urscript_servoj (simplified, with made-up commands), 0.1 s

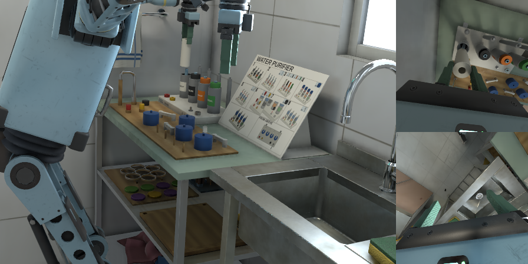R joints 10 110 27 126 -64 91 -112, 334 -371 353, -1 0 -100, 42 91 0, 110. L joints 117 68 -89 55 -97 97 -2, 480 668 276, -1 8 -100, 21 -98 -8, 39. Torso joints 463. Base. Camera -36 -1508 543, 25 93 -28, 97 -24 6
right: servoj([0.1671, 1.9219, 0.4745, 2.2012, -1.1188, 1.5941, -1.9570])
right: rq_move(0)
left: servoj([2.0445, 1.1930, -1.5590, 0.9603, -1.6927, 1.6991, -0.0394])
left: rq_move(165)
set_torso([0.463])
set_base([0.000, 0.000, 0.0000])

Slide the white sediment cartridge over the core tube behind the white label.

right: servoj([0.1695, 1.9209, 0.4746, 2.2037, -1.1184, 1.5953, -1.9549])
left: servoj([2.0278, 1.1704, -1.5715, 0.9801, -1.7321, 1.6701, 0.0004])
left: rq_move(254)
set_base([0.000, 0.000, 0.0001])
